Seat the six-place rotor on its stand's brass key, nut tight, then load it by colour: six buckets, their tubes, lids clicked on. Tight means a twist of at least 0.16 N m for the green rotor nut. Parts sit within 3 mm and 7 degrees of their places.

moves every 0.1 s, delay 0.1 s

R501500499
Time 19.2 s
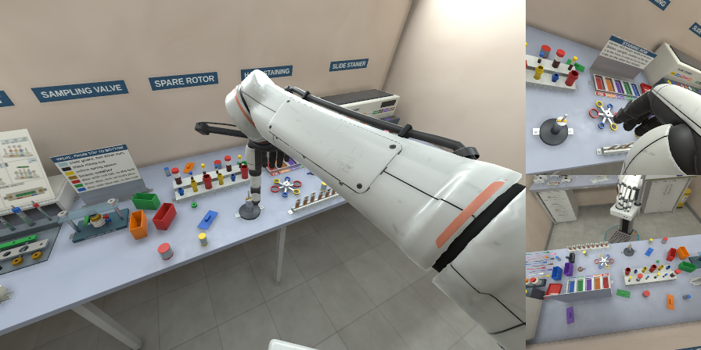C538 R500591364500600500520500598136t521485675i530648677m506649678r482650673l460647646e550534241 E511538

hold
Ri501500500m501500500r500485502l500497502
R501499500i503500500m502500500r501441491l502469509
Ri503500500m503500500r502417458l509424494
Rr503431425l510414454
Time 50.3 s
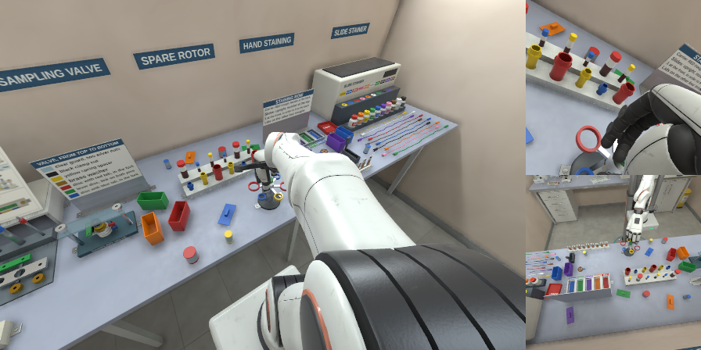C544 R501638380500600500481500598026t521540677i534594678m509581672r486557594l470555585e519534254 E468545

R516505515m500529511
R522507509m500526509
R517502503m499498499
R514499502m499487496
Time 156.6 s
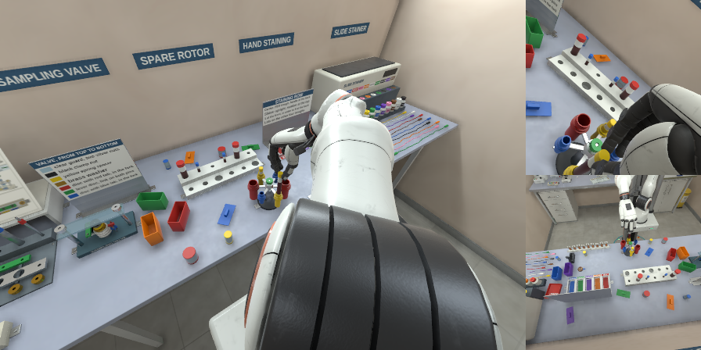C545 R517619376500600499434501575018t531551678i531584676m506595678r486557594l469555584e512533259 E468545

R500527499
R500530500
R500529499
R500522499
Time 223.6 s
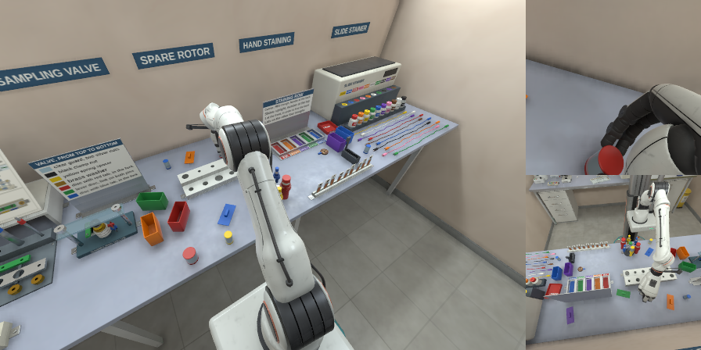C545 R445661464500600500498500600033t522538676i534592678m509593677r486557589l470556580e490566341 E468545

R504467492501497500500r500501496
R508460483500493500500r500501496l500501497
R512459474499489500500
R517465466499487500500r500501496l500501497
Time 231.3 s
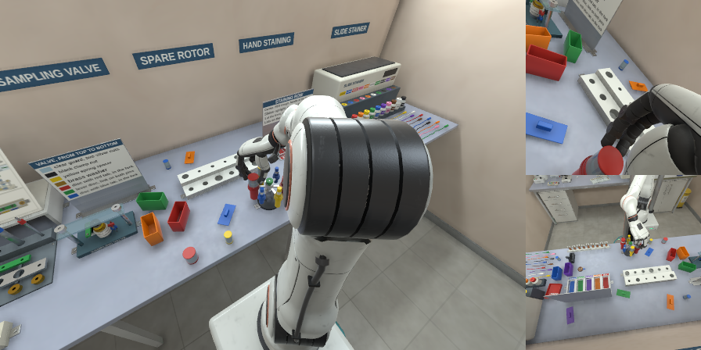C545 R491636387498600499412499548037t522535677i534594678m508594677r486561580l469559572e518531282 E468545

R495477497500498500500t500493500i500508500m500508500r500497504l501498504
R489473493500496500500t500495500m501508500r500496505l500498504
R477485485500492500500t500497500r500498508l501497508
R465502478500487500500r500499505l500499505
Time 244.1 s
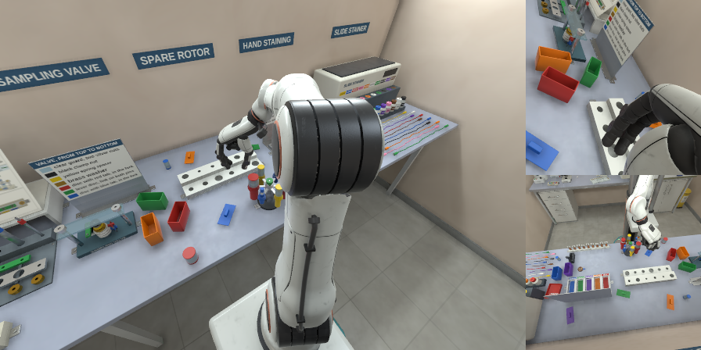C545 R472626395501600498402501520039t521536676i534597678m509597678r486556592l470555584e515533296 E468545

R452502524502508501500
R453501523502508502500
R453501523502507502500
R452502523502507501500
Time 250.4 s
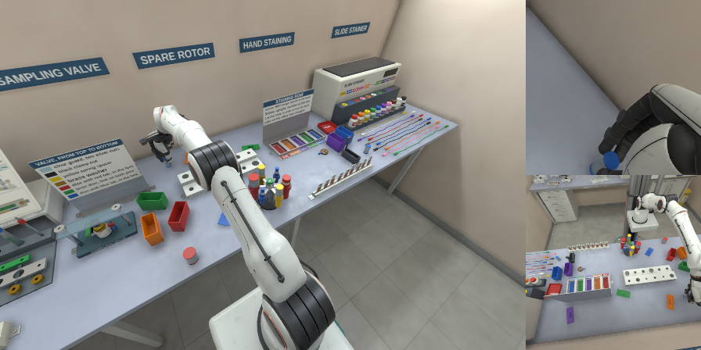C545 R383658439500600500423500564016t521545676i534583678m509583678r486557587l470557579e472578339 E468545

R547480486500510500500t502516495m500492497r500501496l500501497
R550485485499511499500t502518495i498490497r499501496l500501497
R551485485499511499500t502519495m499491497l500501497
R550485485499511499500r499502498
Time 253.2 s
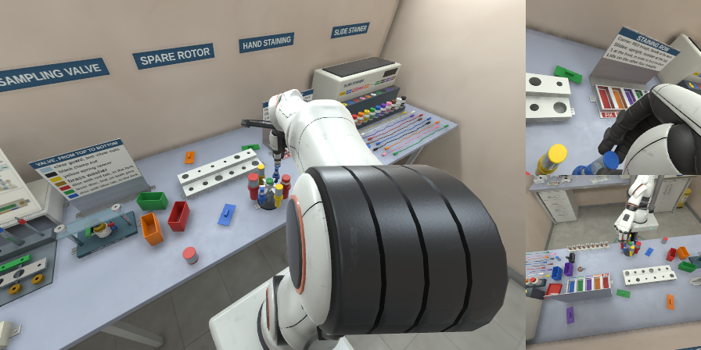C545 R515623400499600500515500599015t521546677i534582678m509582678r486560579l469559572e518531267 E468545

Rr500501500
hold
hold
hold
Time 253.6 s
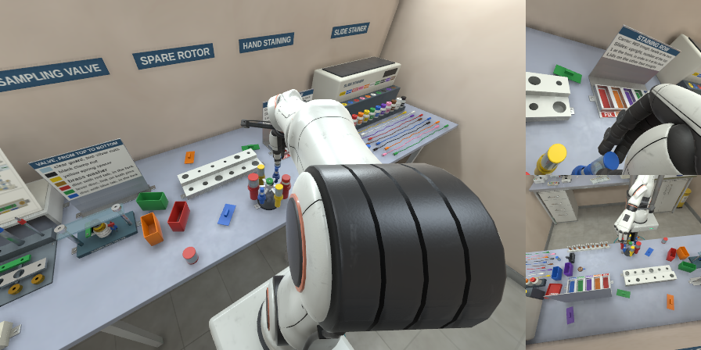C545 R515623401500600500515500599016t521545677i534582678m509582678r486561579l468559572e518531268 E468545

hold
R499500500
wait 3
R500503502
R499507503500500501500
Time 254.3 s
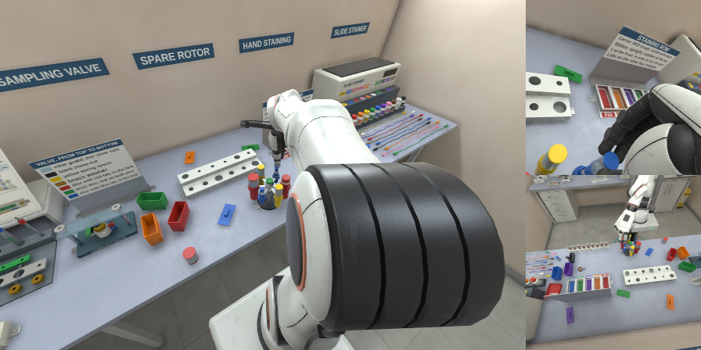C545 R514623401500600500515500599016t521545677i534582678m509582678r486561579l468559572e518531268 E468545

R499513502
R500516500
R501518500
R501517500
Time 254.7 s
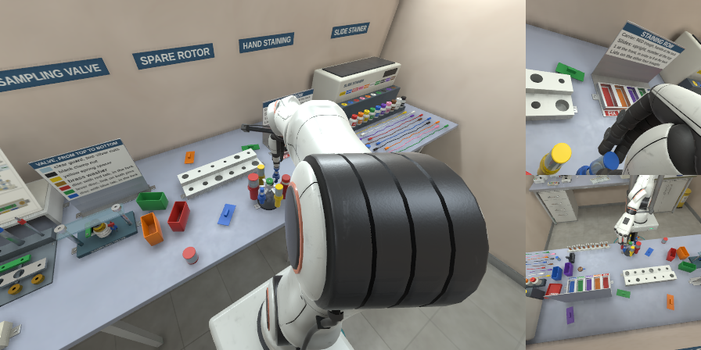C545 R514628402499600499515501599016t521545677i534582678m509582678r486561579l468559572e518531271 E468545

R500513499
R500509499
R501507500t502514496
R501507500
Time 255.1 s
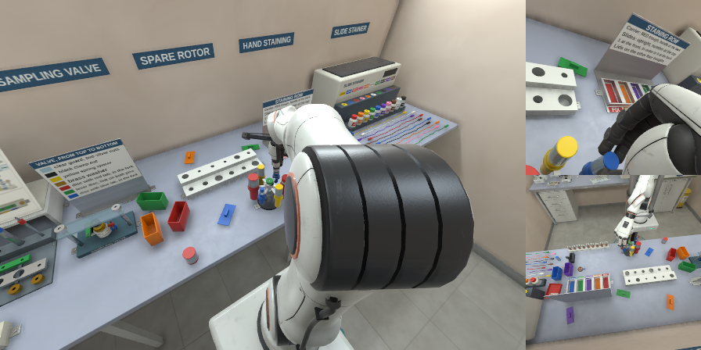C545 R514634402499600500515501599016t521545677i534582678m509582678r486561579l468559572e518531273 E468545

R501504499
hold
hold
R500500500
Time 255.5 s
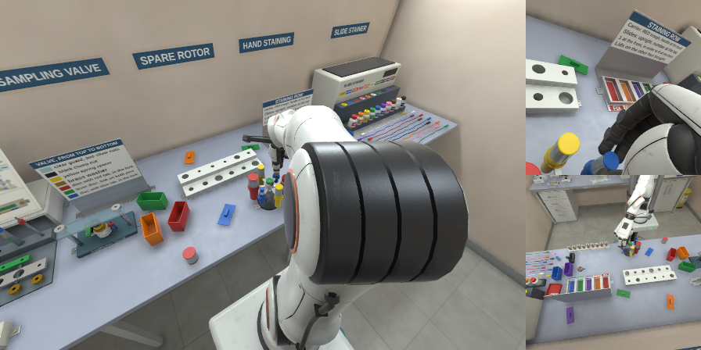C545 R514636402499600500515500599016t521545677i534582678m509582678r486561579l468559572e518531274 E468545

R500502500t503521493i498489496m500491496r500500501l501500501
R500506500t503526491i497486495m499489495
R500510500t504528490i497485494m499488494
R500513499t504531489i496483494m499486494r500500499
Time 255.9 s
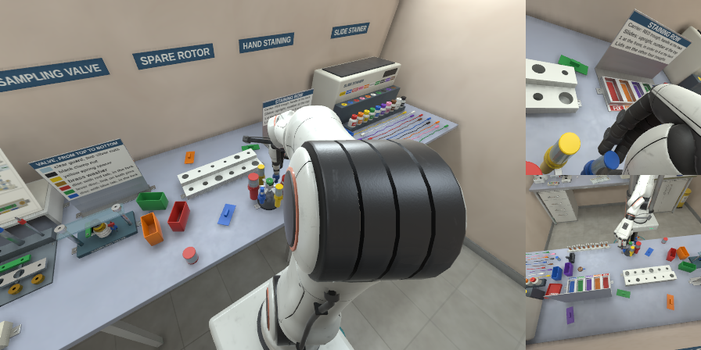C545 R514637402499600500515500599014t521546676i534582678m508582677r486561580l469559573e517531274 E468545

R500514499t505534487i496482493m500485493
Rt504536486m500484493
R500511499
R500508499
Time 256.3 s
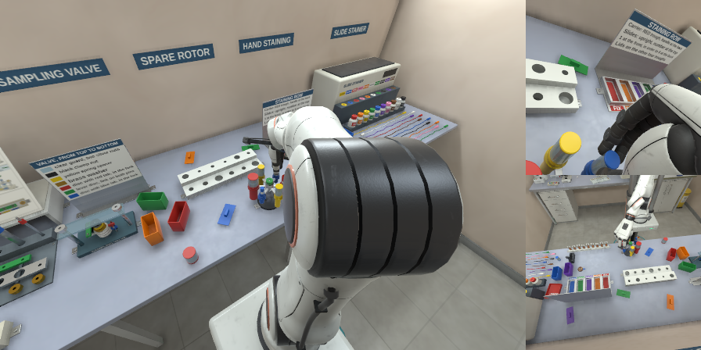C544 R514638402499600501515499599014t522546676i534581678m509581677r486561580l469559573e517531275 E468545

R500503499
R500496499
R500491499
R500489499t503533488i496483494m498485493l500500499
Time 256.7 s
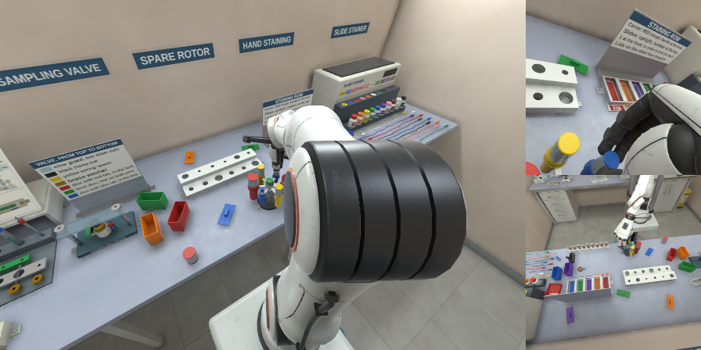C545 R514636402499600500515500599014t522547676i535581678m509582678r486561580l469559573e518531274 E468545

R500492500t502526491i497486495m499488494l500501499
Rt502525492i497487495
Ri496486495l501500500
hold
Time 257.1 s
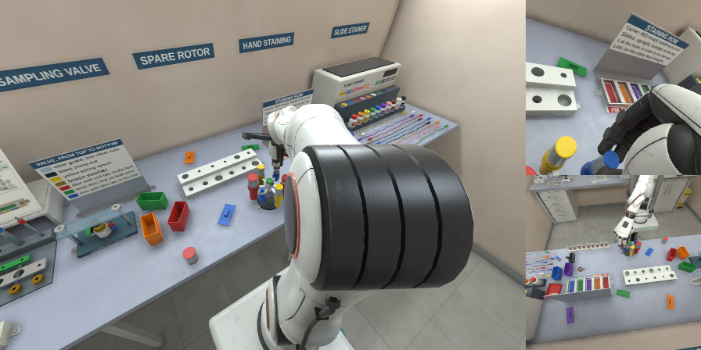C545 R514634402499600500515500599014t521546676i535582678m509582678r486561579l468560572e518531273 E468545

hold
hold
hold
hold
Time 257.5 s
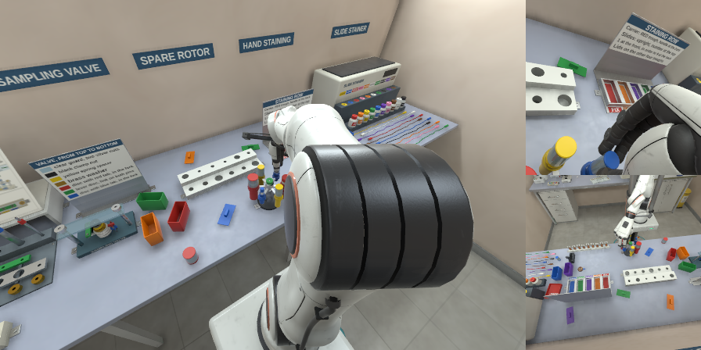C545 R514634402499600500515500599014t521546676i534582678m509582678r486561579l469559572e518531273 E468545

hold
hold
hold
hold
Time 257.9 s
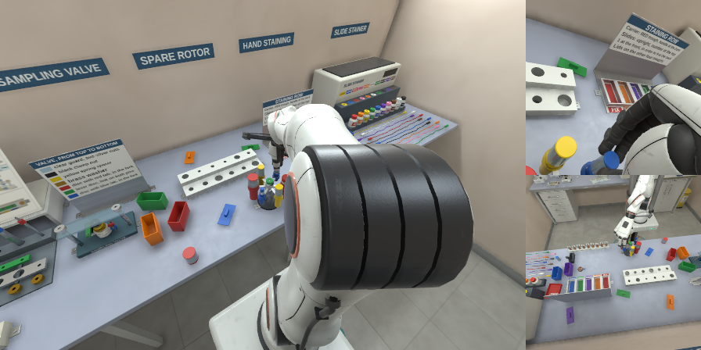C545 R514634402499600500515500599014t521546676i534582678m509582678r486561579l469559572e518531273 E468545

hold
R500503499
R500506499500500499500
R500507498501500499500
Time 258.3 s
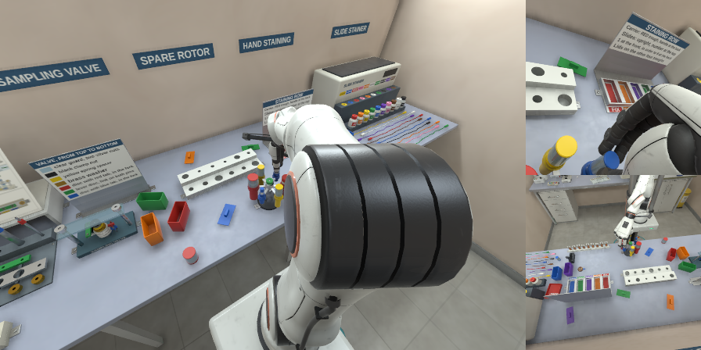C545 R514635402499600500515500599015t521546676i534582678m509582678r486561579l469559572e518531273 E468545

R500506498501500499500
R501503499
hold
hold
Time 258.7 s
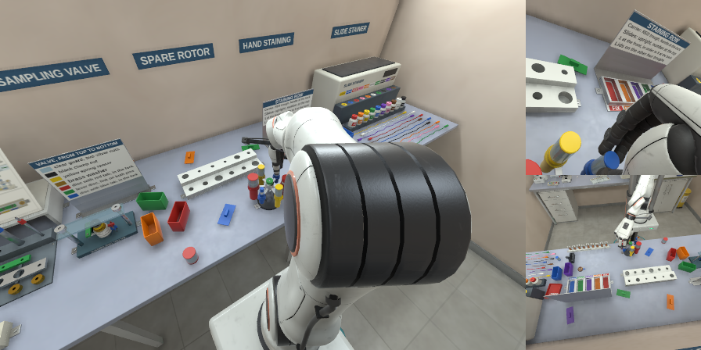C545 R514637401501600501515499599014t521546676i534582678m509582677r486561579l469559572e518531273 E468545

Rt502520494i498490496m499491496
Rt501507498i499497499m500497499
R500499500t500499500i500501500m500501500
R500498500t500499500i500501500m500501500
R500494500t500498500i500502500m500502500
R500488499t500498500i500502500m500502500
R500478500t500495500i499507500m500507500r500499502l500499502
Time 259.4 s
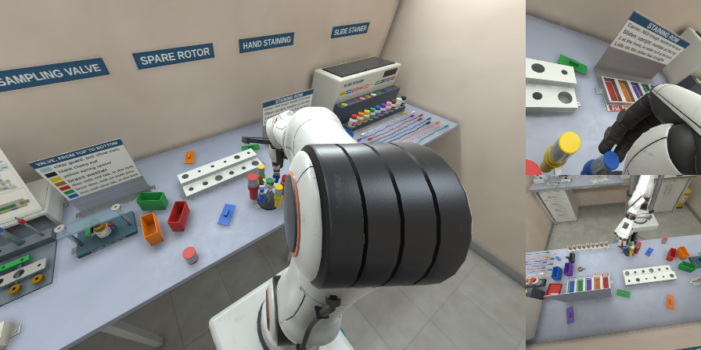C545 R514636401501600501515499599019t521543677i534584678m509584678r486561579l469559572e518531273 E468545

R500472500t500491500i499513500m500512500
R500476500t500493500i500511500r500497508l500499506
R500484499t500497500r500498506l502496506
R500492499m500502500r500496506l502498508
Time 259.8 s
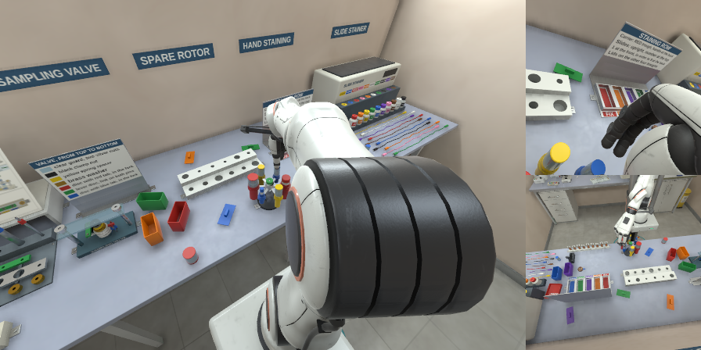C545 R514626401501600501515499599039t521535677i533596678m509595678r486559583l468558575e518531269 E468545

Rt500501500r500498505
Rl500501504
Rr500500503l500500503
Rr500501502 B500499500
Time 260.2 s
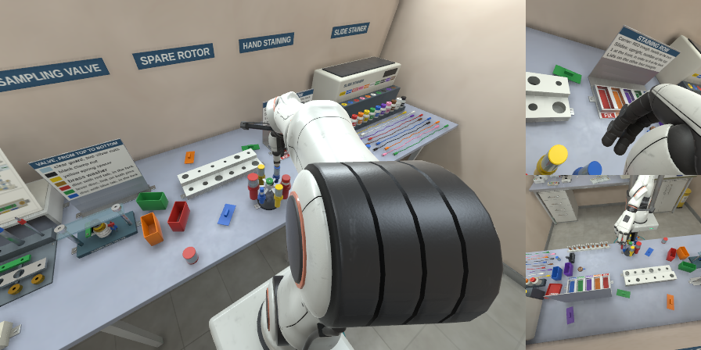C545 R514624401501600501515499599040t521536677i534597678m509597678r486556590l470556583e518531268 E468545

Rr500501502 B500491500
Rr500501502 B499477499
B499463498
B499451498
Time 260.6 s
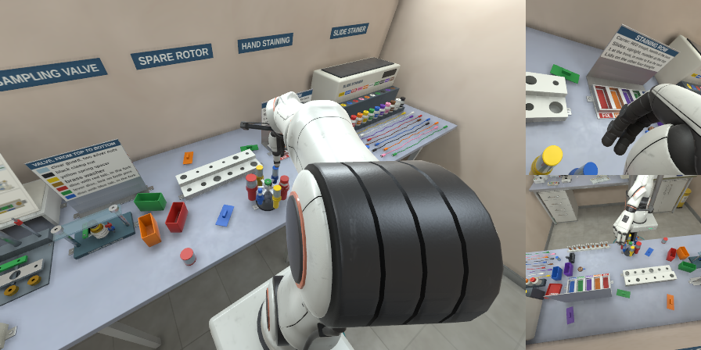C544 R515624401501600501515499599040t521536677i534597678m509597678r486557593l470556585e519531269 E468545

B499446498
B499445498
B499451498
B500462498
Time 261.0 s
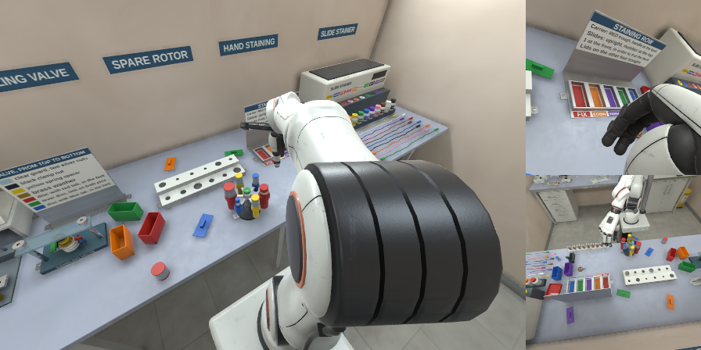C545 R514624401501600501515499599040t521536677i534597678m509597678r486557594l470556585e518531268 E468545

B500476499
hold
hold
hold
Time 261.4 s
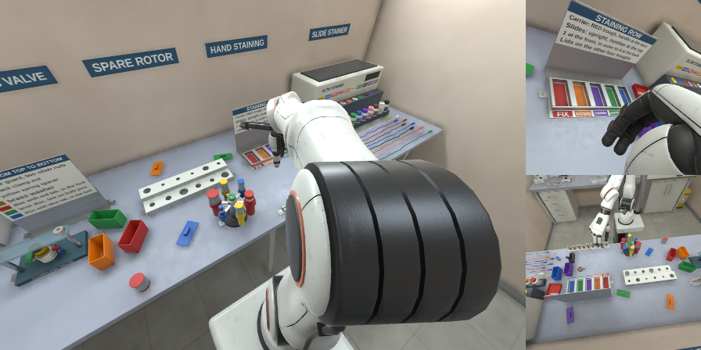C545 R514624401500600500515500599040t521536677i534597678m509597678r486557594l470556585e517531268 E468545

hold
hold
hold
hold
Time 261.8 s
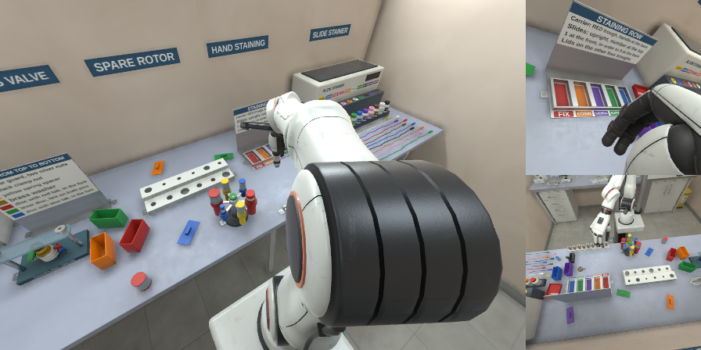C545 R514624401501600501515499599040t521536677i534597678m509597678r486557594l470556585e518531268 E468545

R505500502500499500500
R512500506500498500500
R523501513500497500500
R533502518500495500500
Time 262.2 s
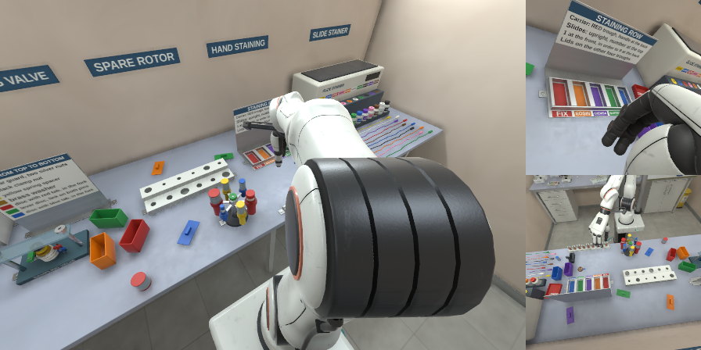C545 R517624402501600500514499599040t521536677i534597678m509597678r486557594l470556585e518531270 E468545

R541502521500493500500
R543502523501493500500
R545502524501493500500
R546503524501493500500
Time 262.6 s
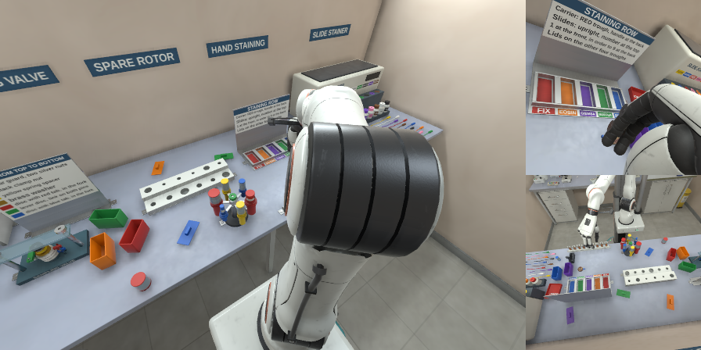C545 R533625411500600500504500600040t521536677i534597678m509597678r486557594l470556585e518531281 E468545

R546502524501493500500
R545502524501493499500
R544502523501493499500
R544503523501493499500
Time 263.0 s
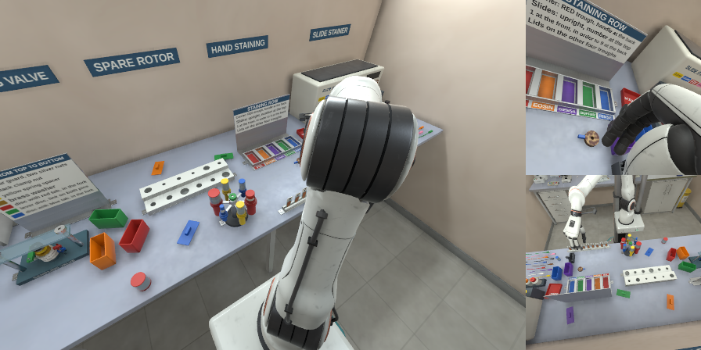C545 R553626422500600500493500600040t521536677i534597678m509597678r486557594l470556585e525534297 E468545

R545502523501493500500
R545502524501493500500
R544502523501493499500
R544503523501493499500
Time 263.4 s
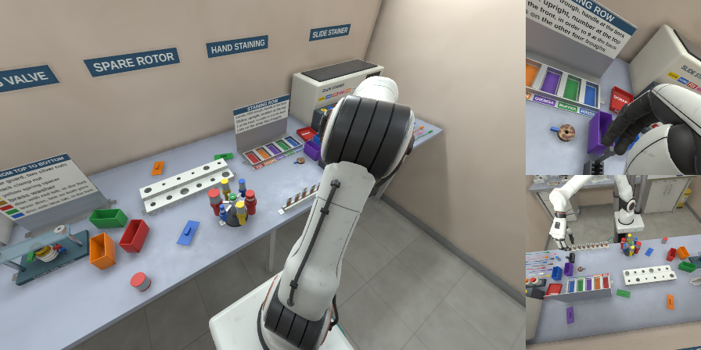C545 R572628433500600500482500598040t521536677i534597678m509597678r486557594l470556585e536541312 E468545

R545502523501494500500
R544503523501494500500
R539506521501494500500
R535509519501494499500
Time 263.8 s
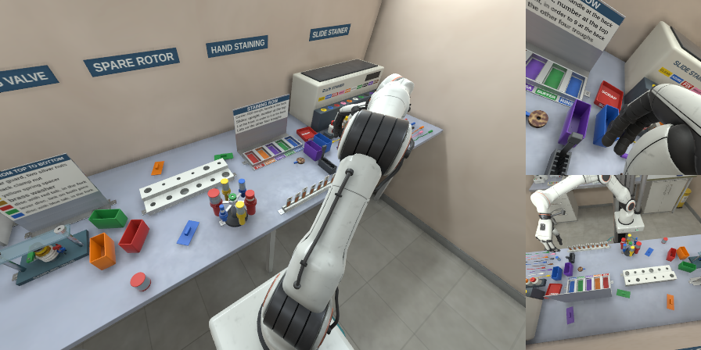C545 R592629443500600500471500596040t521536677i534597678m509597678r486557594l470556585e550555327 E468545

R531517517501495499500
R527529514501496500500
R519539510
R509541505501499499500
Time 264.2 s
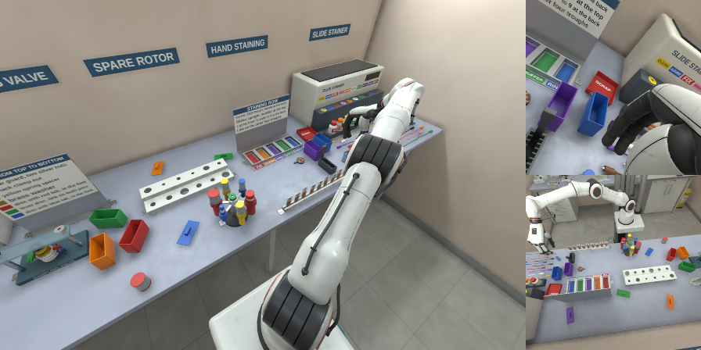C545 R606638451499600500463500593040t521536677i534597678m509597678r486557594l470556585e562576339 E468545

R502532502
R500522500
R499511499
R499503499
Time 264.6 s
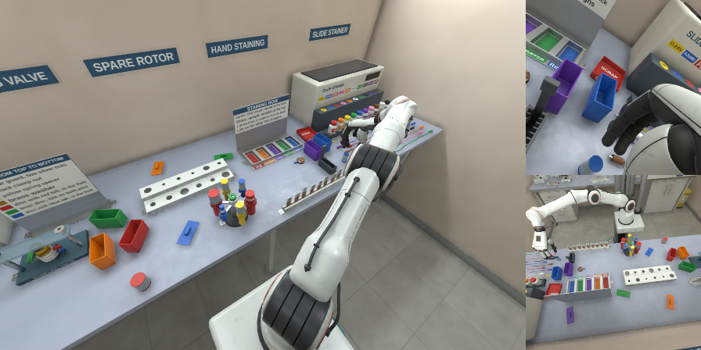C545 R609653452500600500462500593040t521536677i534597678m509597678r486557594l470556585e564582341 E468545

hold
R499499499500500500500
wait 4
R499498499
R498498498
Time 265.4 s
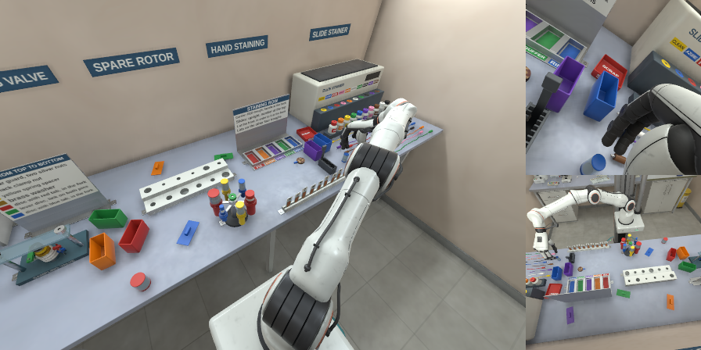C545 R609654452500600500462500593040t521536677i534597678m509597678r486557594l470556585e564582341 E468545

hold
hold
hold
R499503500
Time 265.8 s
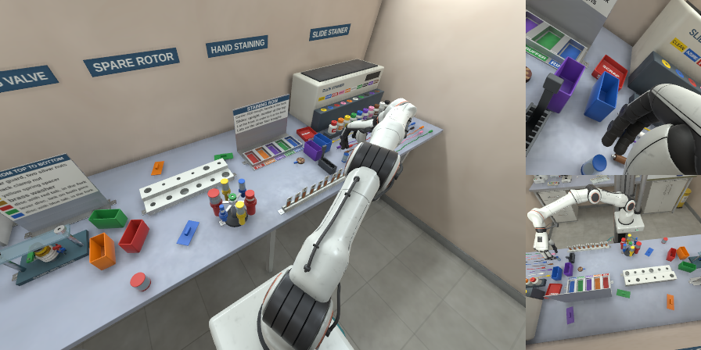C545 R608654452500600500462500593040t521536677i534597678m509597678r486557594l470556585e564581340 E468545

R498508501
R498514502
R498517501
R499516500500501500500
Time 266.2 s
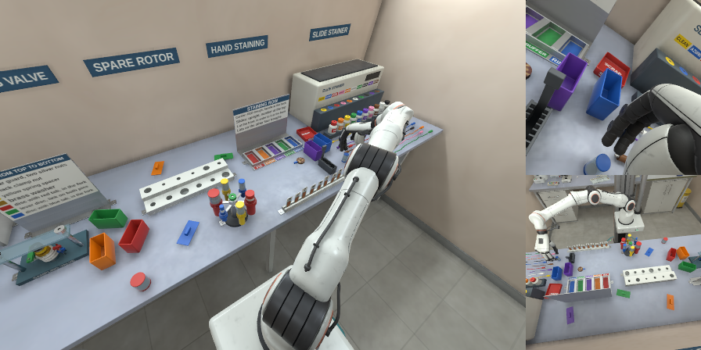C545 R608658453500600500462500593040t521536677i534597678m509597678r486557594l470556585e564582341 E468545

R499510499
R499504499
hold
hold
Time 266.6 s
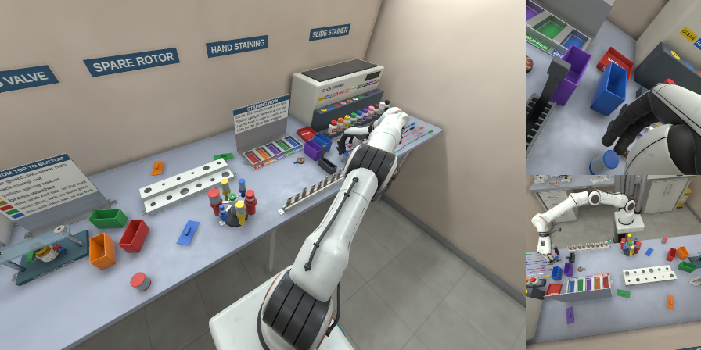C545 R607663453500600500463500593040t521536677i534597678m509597678r486557594l470556585e564583341 E468545

Rt500503500i500496500m500497500
Rt500505500i500493500m500495500
Rt500505500m500495500
Rt500505500i500493500m500495500
Rt500504500i500493500m500495500
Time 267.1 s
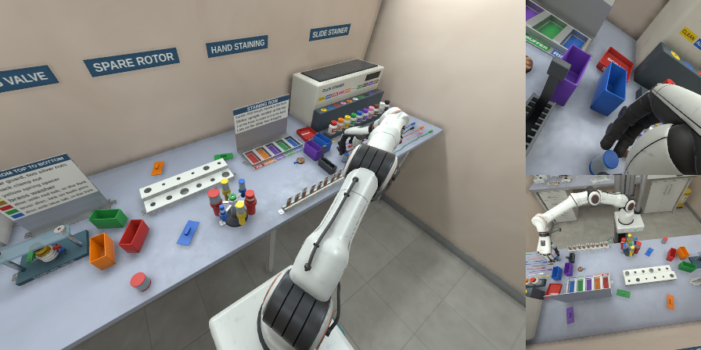C545 R607663453500600500463500593029t521541677i534591679m509592678r486557594l470556585e564583341 E468545

Rt500504500i500493500m500495500
Rt500504500i500493499m500495500
Rt500505500i500493499m500495500
Rt500499500i499498500m500495500
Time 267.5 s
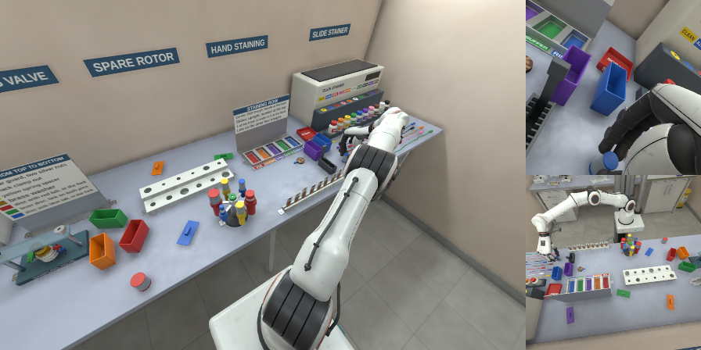C545 R607663453500600500463500593019t521544677i534583679m509586678r486557594l470556585e564583341 E468545

Rt500499500m500495500
Rt501507498i499496499m500499499
Rt501515497i499493498m500498498r500500497l501500497
R500498499t501518495i499492497m500496497r500500496l501501496
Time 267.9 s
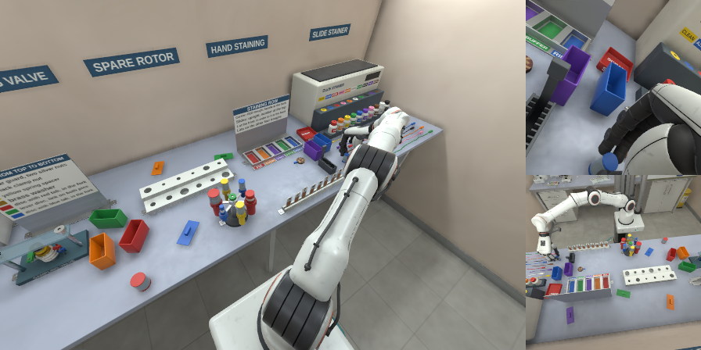C545 R607663453500600500463500593017t521544677i534582679m509583678r486557594l470556585e564583341 E468545

R500493499i498491497r500500496
R500485499m499494498r500500496l501501496
R499473499t502514496r500500496
R499462499r500500496l500501497
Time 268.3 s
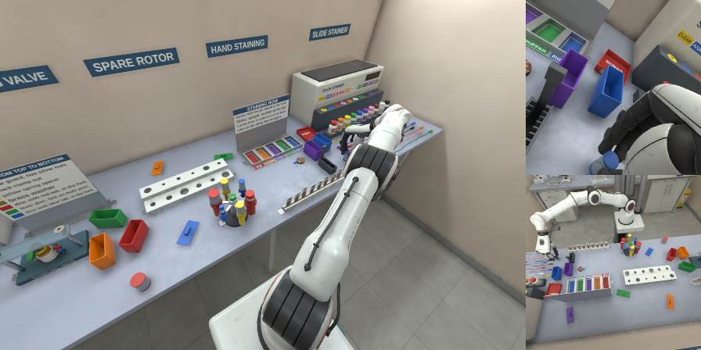C545 R608658453500600500463500593015t520547676i534583679m509584678r486557588l470557579e564583341 E468545

R499457498m500494497r500501496l500500497
R497456497r499501496l500501497
R491457493500501500500t502516496i498490496m500493497r499501496l500501497
R484460489500503500500t502518495i498489496r499501497l500501497
